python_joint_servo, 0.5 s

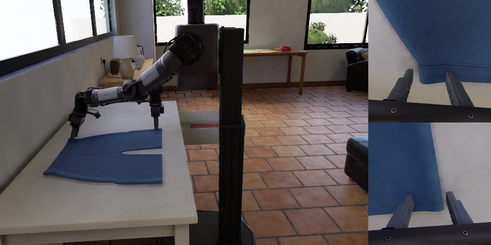R joints 56 59 -91 124 -73 -31 -40, 296 -205 201, 0 0 -100, 17 -98 0, 52. L joints 50 -15 -30 30 0 -65 42, 687 -11 205, 34 7 -94, -18 98 1, 52. Torso joints 760. Base. Camera -71 1441 771, 12 -94 -31, -99 -12 -2
right.servo_j([0.974, 1.026, -1.587, 2.157, -1.275, -0.546, -0.693])
right.gripper.move(0.052)
left.servo_j([0.864, -0.260, -0.523, 0.531, 0.008, -1.138, 0.739])
left.gripper.move(0.052)
torso.move(0.760)
base.move(0.000, 0.000, 0.000)

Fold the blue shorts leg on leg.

right.servo_j([0.969, 1.024, -1.589, 2.153, -1.269, -0.551, -0.697])
left.servo_j([0.875, -0.266, -0.521, 0.503, 0.008, -1.122, 0.739])
